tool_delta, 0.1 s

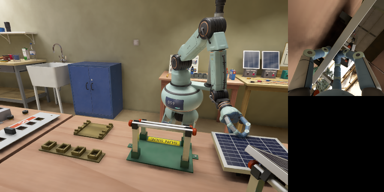R 406 358 546, 1 41 -91, 1 -91 -41, 11, tips 0 -20 146, 4 9 140, -6 9 141. Base. Camera 416, 0 32 95, 100 -1 0

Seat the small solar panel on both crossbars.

R500516491492500500504t500530481i480482480m521483480 B500500500
